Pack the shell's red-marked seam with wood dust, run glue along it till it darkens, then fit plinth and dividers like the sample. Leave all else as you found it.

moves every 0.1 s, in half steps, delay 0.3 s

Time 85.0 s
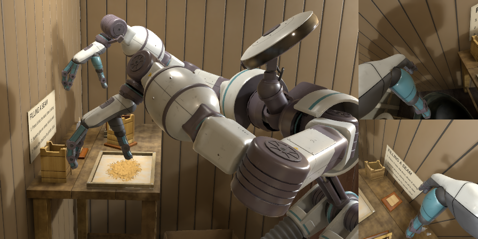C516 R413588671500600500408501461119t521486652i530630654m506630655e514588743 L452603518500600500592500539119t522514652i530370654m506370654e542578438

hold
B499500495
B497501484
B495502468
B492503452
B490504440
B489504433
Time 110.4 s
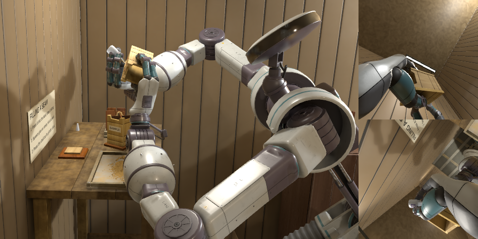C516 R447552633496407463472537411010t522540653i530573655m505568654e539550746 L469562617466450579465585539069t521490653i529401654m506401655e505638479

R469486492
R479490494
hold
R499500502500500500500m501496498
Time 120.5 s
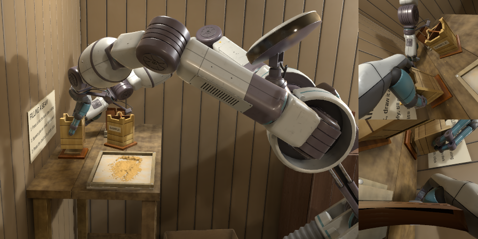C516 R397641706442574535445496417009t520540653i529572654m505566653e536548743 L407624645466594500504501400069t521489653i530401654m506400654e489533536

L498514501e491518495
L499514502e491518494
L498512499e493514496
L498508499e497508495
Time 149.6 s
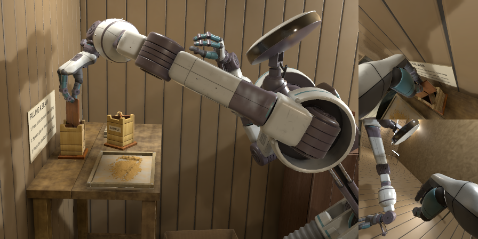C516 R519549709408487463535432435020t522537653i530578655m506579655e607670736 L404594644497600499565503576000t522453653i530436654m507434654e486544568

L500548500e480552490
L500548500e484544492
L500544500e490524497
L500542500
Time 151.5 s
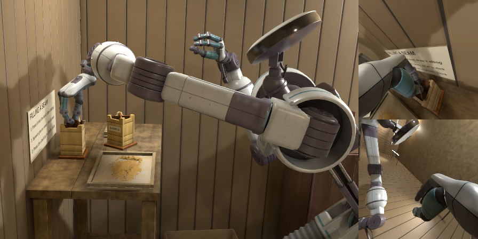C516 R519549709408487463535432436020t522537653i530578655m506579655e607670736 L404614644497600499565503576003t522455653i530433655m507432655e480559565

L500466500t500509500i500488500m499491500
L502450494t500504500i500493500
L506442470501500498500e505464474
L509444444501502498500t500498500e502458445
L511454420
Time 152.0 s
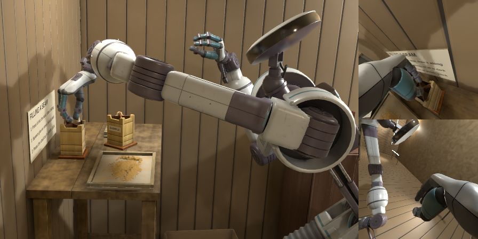C516 R518549709408487463535432436020t522537653i530578655m506579655e607670736 L404609644497600499565503576021t521463653i530421655m506423654e481556565

L515464405501502498500t500499500
L514468400501504496500
L515468405e508480399
L514474417501502496500e512478416
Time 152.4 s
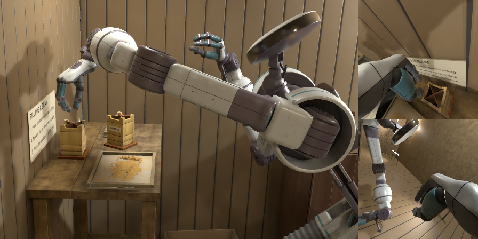C516 R519549709408487463536432436020t522537653i530578655m506579655e607671736 L406598631497600499566502575020t521462653i530421655m506422655e481549548

L512478433
L506486454
L503492474499502498500
L501498490
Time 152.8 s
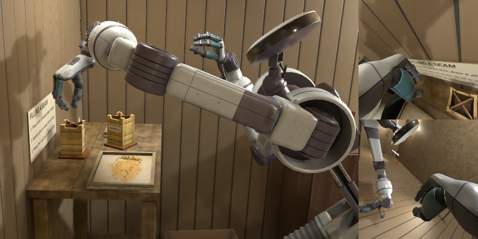C516 R519549709408487463536432436020t522537653i530578655m506579655e607671736 L409592611499600501567500574020t521462653i530421655m506422655e483546529

hold
hold
hold
L500500500
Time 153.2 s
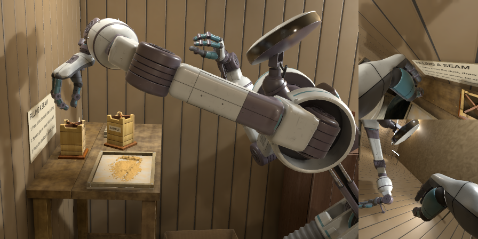C516 R519549709408487463535432436020t522537653i530578655m506579655e607670736 L410590606500600500568500573020t521462653i530421655m506422655e484545526

hold
hold
hold
hold
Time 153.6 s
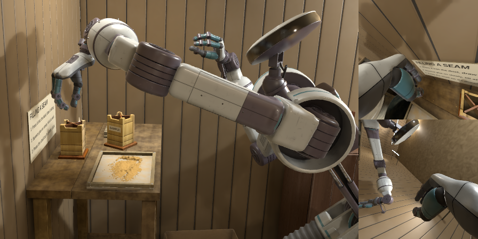C516 R519549709408487463535432436020t522537653i530578655m506579655e607670736 L410590606500600500568500573020t521462653i530421655m506422655e484545526

hold
hold
hold
hold
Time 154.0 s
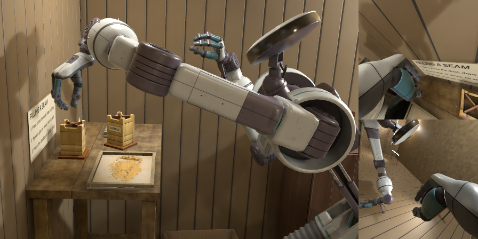C516 R519549709408487463535432436020t522537653i530578655m506579655e607670736 L410590606500600500568500573020t521462653i530421655m506422655e484545526

done
